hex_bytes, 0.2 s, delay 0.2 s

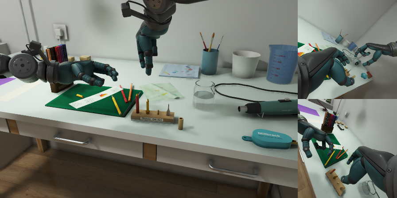R -10 200 637, 0 100 -1, -25 0 97, 29, tips 15 16 124, 15 77 125, 6 43 75, -10 40 66. L -121 233 626, 85 23 -47, -48 -1 -88, 52, tips 15 -13 124, 24 -80 125, 7 -81 125, -10 -40 67. Base. Camera 372, 0 43 90, 100 0 0

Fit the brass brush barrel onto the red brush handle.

7FC80580A800800800B218008008008008008008008008008008008007F47B882E9B88BF7F273E800800800800800800800800800800800800800800800
